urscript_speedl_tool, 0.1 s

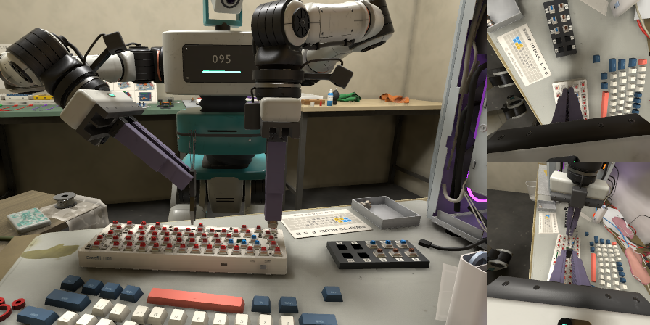R -87 149 447, 76 64 -9, -4 -8 -100, 14. L 46 199 439, -1 100 -6, -2 -6 -100, 3. Base. Camera 270, 0 27 96, 100 -1 0

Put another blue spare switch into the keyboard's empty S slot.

speedl(in_tool([0.000, 0.000, 0.000, 0.00, 0.00, 0.00]), a=5) # right
rq_move(255) # right
speedl(in_tool([-0.129, 0.007, 0.016, -0.07, 0.00, 0.08]), a=5) # left
rq_move(255) # left
set_base([0.000, 0.000, 0.00])
